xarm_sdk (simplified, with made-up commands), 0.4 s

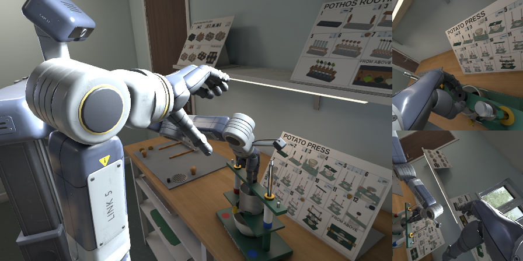R 319 -361 539, 67 23 -71, 36 73 58, 96, tips 15 -12 123, 21 106 124, 4 106 125, -13 107 122, -28 104 102. L 534 -129 234, 0 1 -100, -65 -76 0, 22, tips 17 -29 124, 24 -68 125, 5 -63 124, -10 -40 61, -21 -40 56. Base. Camera 192 -739 675, 25 90 -37, 96 -28 -6
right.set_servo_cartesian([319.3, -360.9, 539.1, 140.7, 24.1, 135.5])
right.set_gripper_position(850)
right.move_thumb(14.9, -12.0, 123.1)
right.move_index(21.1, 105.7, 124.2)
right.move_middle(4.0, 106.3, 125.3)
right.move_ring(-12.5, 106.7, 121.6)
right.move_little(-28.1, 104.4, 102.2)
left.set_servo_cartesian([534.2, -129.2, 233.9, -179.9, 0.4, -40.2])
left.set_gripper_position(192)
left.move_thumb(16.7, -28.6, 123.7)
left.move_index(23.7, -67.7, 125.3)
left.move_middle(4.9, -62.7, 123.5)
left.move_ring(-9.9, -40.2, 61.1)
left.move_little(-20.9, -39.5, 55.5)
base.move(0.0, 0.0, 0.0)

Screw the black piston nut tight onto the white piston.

right.set_servo_cartesian([320.3, -359.9, 539.0, 140.7, 24.1, 135.5])
left.set_servo_cartesian([535.8, -127.9, 231.1, -180.5, 0.2, -84.8])
left.set_gripper_position(45)
left.move_thumb(12.6, -43.5, 119.7)
left.move_index(22.7, -59.3, 123.4)
left.move_middle(6.6, -61.2, 123.3)
left.move_ring(-9.9, -41.1, 57.1)
left.move_little(-21.2, -40.6, 52.8)
base.move(-0.1, 0.1, 0.0)
